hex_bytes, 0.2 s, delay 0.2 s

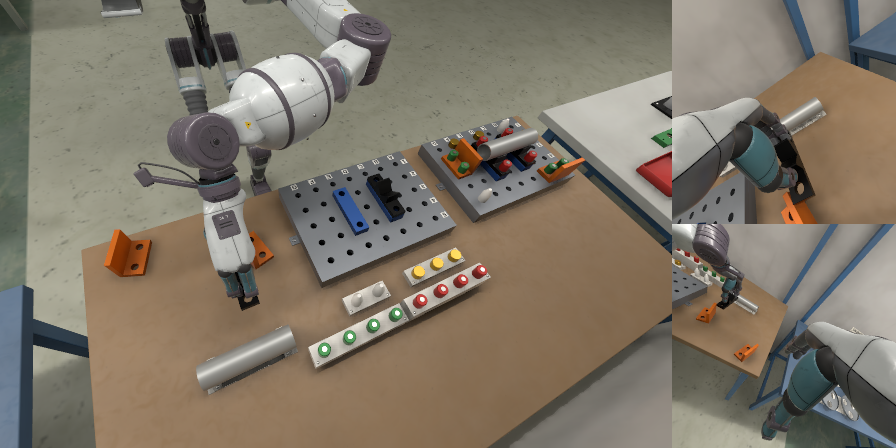R -575 359 439, 0 100 0, 38 0 -92, 119, tips 21 -14 152, 30 130 154, 6 130 155. L -140 561 229, 0 100 0, -43 0 90, 48, tips 22 -23 153, 34 -92 155, 10 -92 155. Base. Camera 674, 7 85 52, 100 -9 0

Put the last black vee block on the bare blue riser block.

8008008008008008000008008008008008008008008008005D48937BE800800800B95800800800800800800800800800800800800
